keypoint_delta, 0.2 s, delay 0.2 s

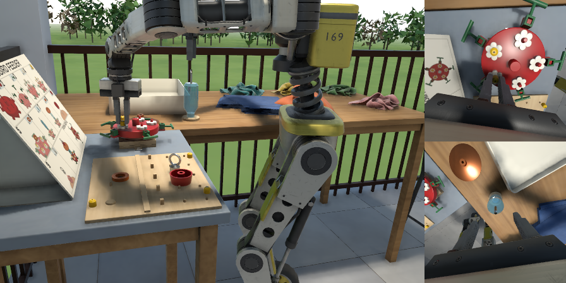R -75 116 1331, 0 100 0, 10 0 99, 76. L -259 279 993, 0 100 0, 100 0 1, 14. Base. Camera 1163, 1 32 95, 100 -3 0

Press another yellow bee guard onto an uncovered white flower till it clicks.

R500500500500501500500501500 L500501500512500500488500500 B500500500
